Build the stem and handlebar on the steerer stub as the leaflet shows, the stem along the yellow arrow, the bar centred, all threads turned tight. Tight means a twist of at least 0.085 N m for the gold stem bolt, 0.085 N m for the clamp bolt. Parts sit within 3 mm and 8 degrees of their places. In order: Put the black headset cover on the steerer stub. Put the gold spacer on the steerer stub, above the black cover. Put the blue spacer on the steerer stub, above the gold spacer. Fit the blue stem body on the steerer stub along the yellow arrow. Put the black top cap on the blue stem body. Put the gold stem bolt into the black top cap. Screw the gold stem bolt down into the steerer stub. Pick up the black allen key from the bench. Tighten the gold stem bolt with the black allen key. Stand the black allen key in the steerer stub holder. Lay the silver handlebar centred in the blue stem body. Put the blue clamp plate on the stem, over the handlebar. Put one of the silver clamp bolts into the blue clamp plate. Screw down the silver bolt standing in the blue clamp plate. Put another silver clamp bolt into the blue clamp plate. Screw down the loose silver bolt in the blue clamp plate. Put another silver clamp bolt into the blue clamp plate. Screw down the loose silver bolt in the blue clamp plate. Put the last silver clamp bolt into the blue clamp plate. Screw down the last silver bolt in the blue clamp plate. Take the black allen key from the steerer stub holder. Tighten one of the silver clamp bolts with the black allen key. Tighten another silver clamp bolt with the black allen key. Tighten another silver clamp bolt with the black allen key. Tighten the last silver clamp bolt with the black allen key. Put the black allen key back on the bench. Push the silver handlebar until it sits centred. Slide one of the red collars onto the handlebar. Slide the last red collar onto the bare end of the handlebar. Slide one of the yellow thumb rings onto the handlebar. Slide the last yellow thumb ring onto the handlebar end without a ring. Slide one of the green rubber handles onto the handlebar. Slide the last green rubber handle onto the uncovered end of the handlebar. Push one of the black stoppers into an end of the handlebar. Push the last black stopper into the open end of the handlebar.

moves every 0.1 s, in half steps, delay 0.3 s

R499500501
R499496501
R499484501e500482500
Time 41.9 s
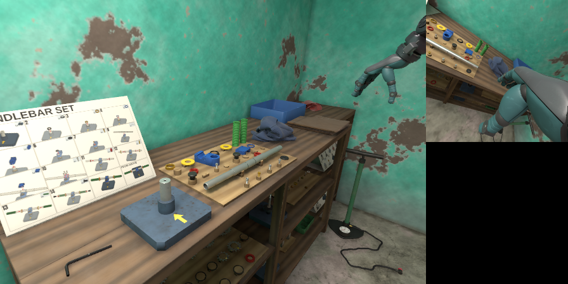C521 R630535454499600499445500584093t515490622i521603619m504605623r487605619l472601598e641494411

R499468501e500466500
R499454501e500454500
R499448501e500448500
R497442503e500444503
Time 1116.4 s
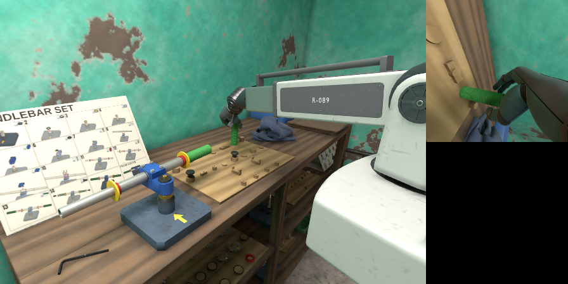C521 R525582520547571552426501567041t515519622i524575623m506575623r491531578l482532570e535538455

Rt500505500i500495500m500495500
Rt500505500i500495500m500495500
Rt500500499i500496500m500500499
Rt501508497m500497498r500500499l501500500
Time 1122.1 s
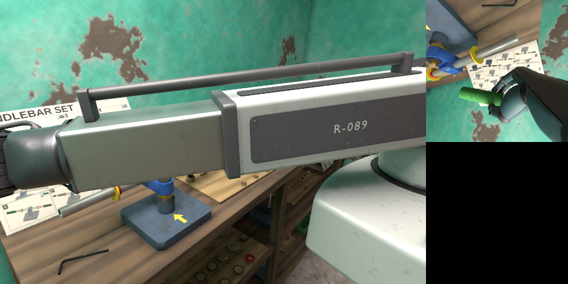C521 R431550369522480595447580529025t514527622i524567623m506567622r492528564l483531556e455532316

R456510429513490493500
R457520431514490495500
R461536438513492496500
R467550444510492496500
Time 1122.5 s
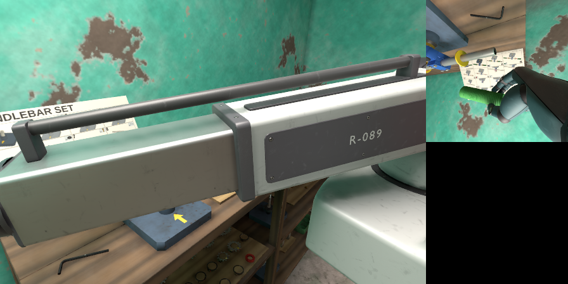C521 R420551352513468594450580534025t515527622i524567623m506567622r492528564l483531556e448538301

R470564454507494496500
R476572462506496497500
R478578468504496499500
R483576473504496499500
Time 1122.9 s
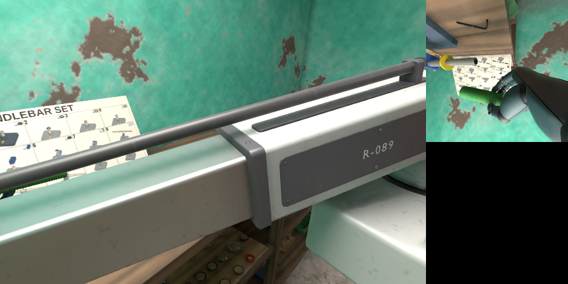C521 R412560338506459591451578538025t515527622i524567623m506567622r492528564l483531556e442552288

R495560489t500517495
R507540504501498499500
R508518509
R503506506
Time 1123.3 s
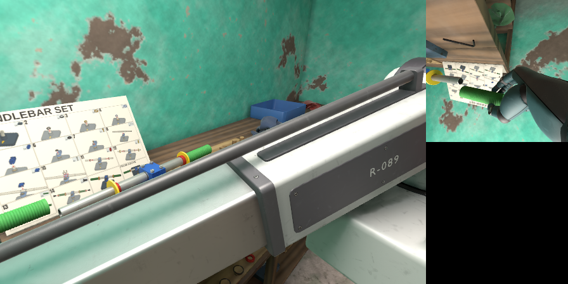C521 R408574331503456590451577540025t515527622i524567623m506567622r492528564l483531556e439565283

hold
hold
hold
hold
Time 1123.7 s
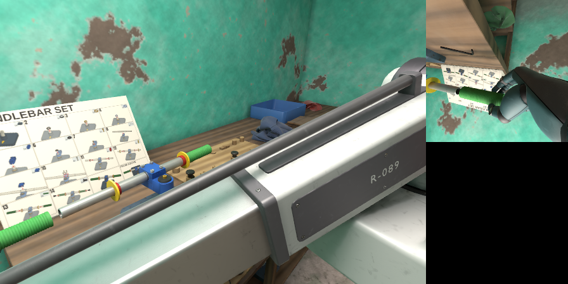C521 R408580331502455589451577540025t514527622i524566623m506567622r492528564l483531556e440570283

R501496504
hold
hold
hold
R512500510
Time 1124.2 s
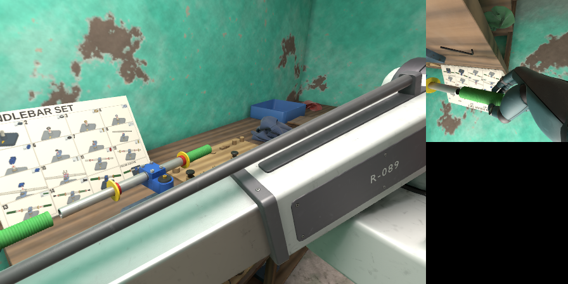C521 R408580331502455589451577540025t514527622i524566623m506567622r492528564l483531556e440570284

R522502518501498499500
R516500518
R507498513
R503498509
R501498507
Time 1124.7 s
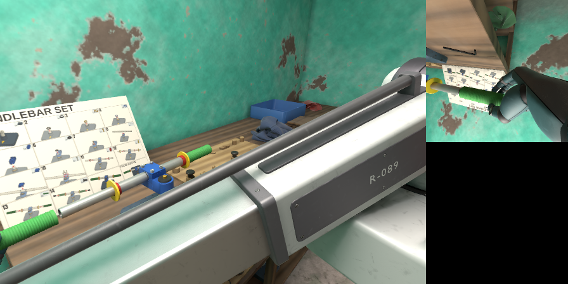C521 R411580334501454589451577540025t514527622i524566623m506567622r492528564l483531556e443570286

R504498510
R511500515
R523500528
R534498542
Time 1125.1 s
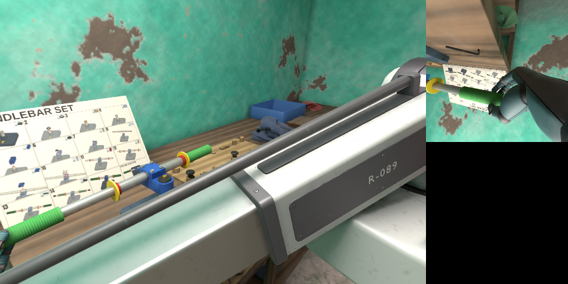C521 R412580335501454589451577540025t514527622i524566623m506567622r492528564l483531556e444570287

R539498551
R542500554
R542500554
R541498552t502518495
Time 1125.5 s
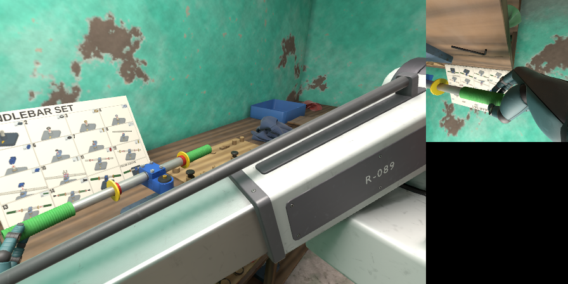C521 R417580342501454589451577540025t514527622i524566623m506567622r492528564l483531556e451570295

R533498541
R522500526
R515500519
R512500516
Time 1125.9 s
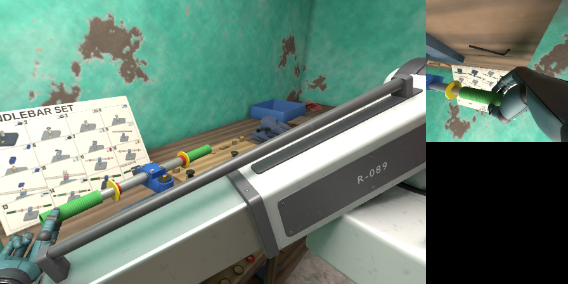C521 R426580353501454589451577540025t514527622i524566623m506567622r492528564l483531556e459569304

R508500512
hold
hold
Rt502513496i499493499m500493498
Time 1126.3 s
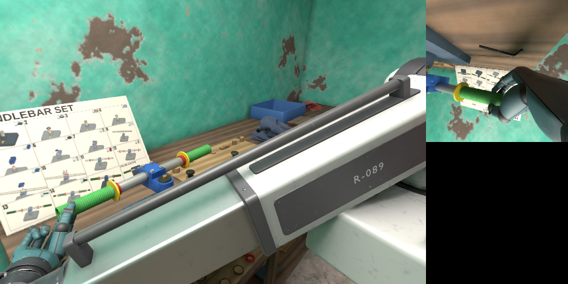C521 R429580356501454589451577540025t514527622i524566623m506567622r492528564l483531556e462569306

Rt501505499i500498500m500498500r500500499
Rt500499500i500501500m500501500r500500501
Rr499500500
Rt500499500i500501500r500500499
Rt500499500i500501500m500501500r500500499
Rt500497500i500503500m500503500
Rt501493500i500507500m500508500r500500503l500499504
Ri500507500m500507500l499500505
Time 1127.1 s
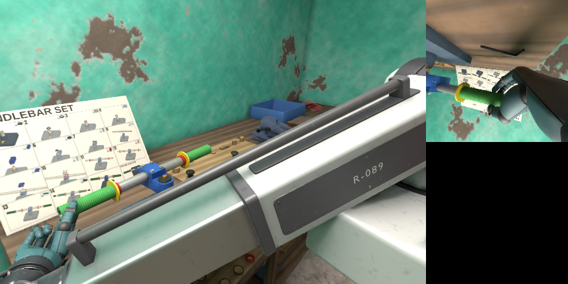C521 R430580356501454589451577540029t514525622i524569623m506569623r492528565l483531556e462569306

Rt501496500r499502507l500499508
Rr499501506l500501509
Rl500501504
R500500500r500501503l500501502
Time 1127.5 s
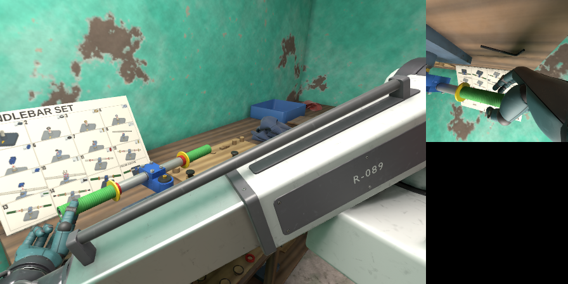C521 R430580356501454589451577540042t515519622i524576623m506576623r492529569l482531561e462569306

R499506487r500501503l500501502
R501514475
R501518469r500501503l500501505
R500516470
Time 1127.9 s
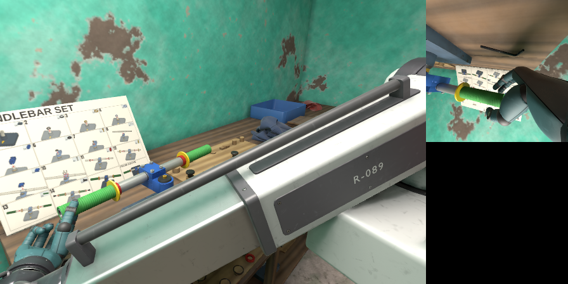C521 R429580355501454589451577540043t515518622i524576623m506577623r492530575l482532566e461570305

R499508482l500501502
Rl500500501
hold
hold
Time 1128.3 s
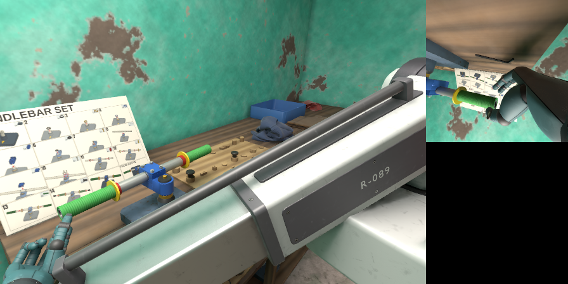C521 R429584348501454589451577540043t515518622i524576623m506577623r492531578l482532570e461573300

Ri500502500m500499500
Rt500494501i498509500m499491497
Rt500484501i496518498m499479491
Rt500478500i494523496m499467475
Rt500478499i494519496m501470469
Rm501481475
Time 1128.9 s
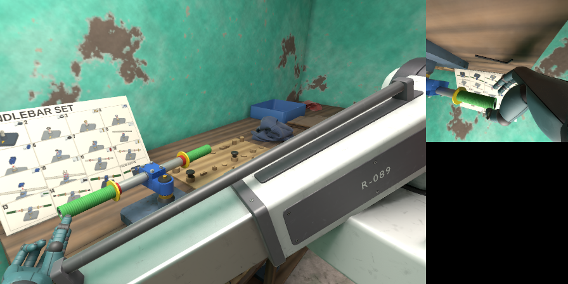C521 R429584349501454589451577540046t515515623i523581623m506572621r492531578l482532570e461573300

Rm501493488
Rm500498495
hold
Rt500503500i499497501
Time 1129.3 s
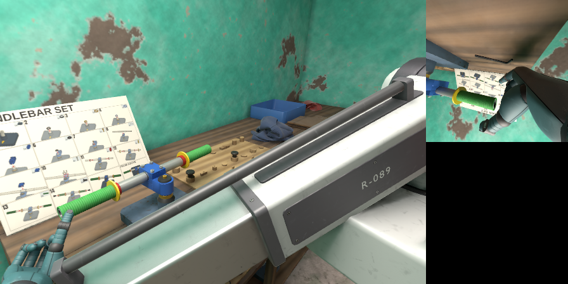C521 R429584349501454589451577540064t515491622i516604619m506537589r492531578l482532570e461572300

Rt500507500i499494502
Rt500510500i499491503
Rt500511500i500490503
Rt500511500i500489502
Rt500511500i500489502
